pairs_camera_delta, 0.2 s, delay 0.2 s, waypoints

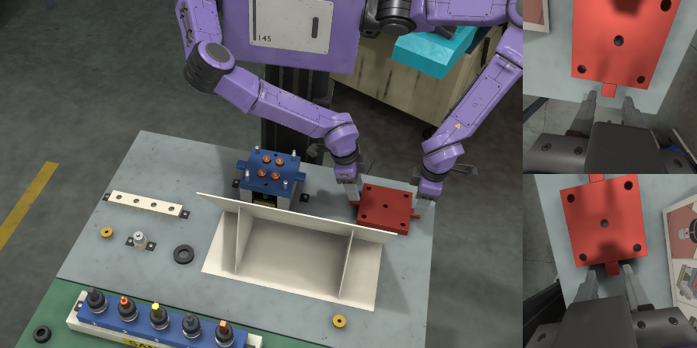R 244 39 1393, 30 67 68, -25 74 -62, 40. L 408 75 1366, -1 64 77, 26 -74 62, 40. Base. Camera 1975, 0 -64 -77

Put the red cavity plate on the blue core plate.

R: position x=+0 y=+2 z=+1 rotation rx=-0.2 ry=-0.1 rz=+0.0 | L: position x=+0 y=+1 z=+0 rotation rx=+0.0 ry=-0.3 rz=-0.4 | base forward=+0 left=+0 turn_left=+0.0
